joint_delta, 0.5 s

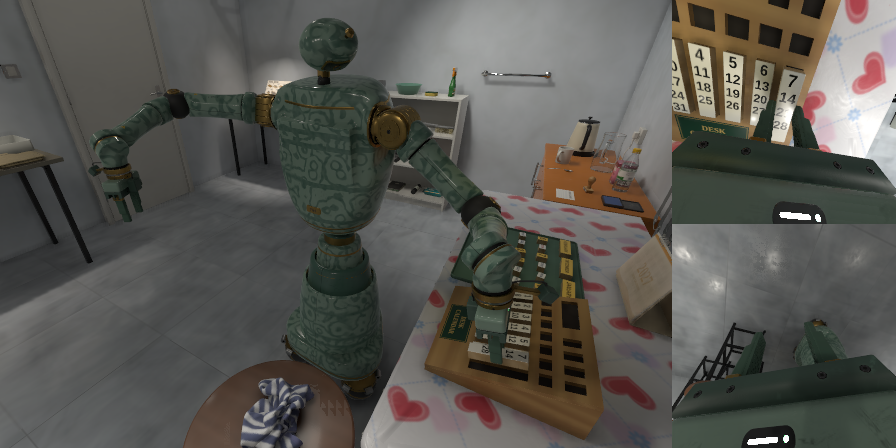R joints 110 58 -116 83 -107 89 -130, 532 -413 923, 0 0 -100, -81 -58 0, 55. L joints 7 53 18 92 83 -128 127, 368 623 850, -3 26 -97, 100 8 0, 24. Torso joints 301. Base. Camera 899 615 1369, -72 -50 -48, -57 82 -1

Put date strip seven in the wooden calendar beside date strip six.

L512485486471453545461490
